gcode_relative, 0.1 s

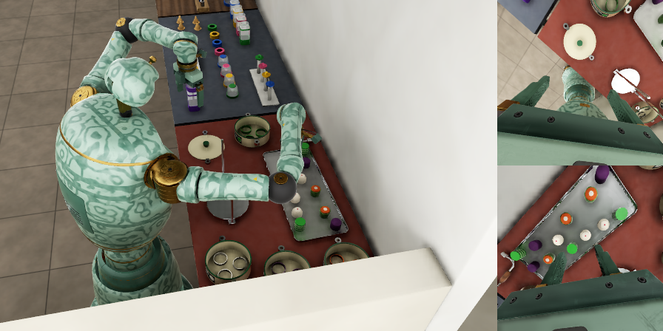R 547 -326 965, 9 -15 -99, -84 -54 0, 54. L 403 86 1094, 0 0 -100, 0 -100 0, 110. Base. Camera -378 -1070 2134, 48 51 -71, 74 -67 2

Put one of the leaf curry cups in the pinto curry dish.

T1 G91 G1 X10.5 Y-6.8 Z-16.8 A-0.1 B-0.1 C-2.3 S54.3
